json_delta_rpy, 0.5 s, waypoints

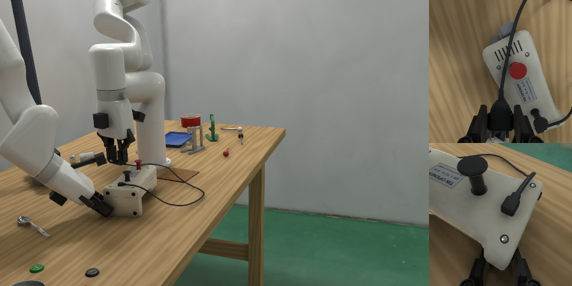R 347 45 32, 18 68 -71, 97 -25 0, 30. L 279 122 139, -1 0 -100, 93 36 -1, 34. Camera 1381 -298 502, -80 53 -28, 56 83 -2

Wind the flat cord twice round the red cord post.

{"right": {"position": {"x": -0.1, "y": -0.1, "z": 0.0}, "rotation": {"roll": 0.1, "pitch": 0.1, "yaw": 0.2}, "grip": 0.00}, "left": {"position": {"x": 67.1, "y": 14.7, "z": -0.3}, "rotation": {"roll": 2.0, "pitch": 0.5, "yaw": 29.5}, "grip": 0.00}}
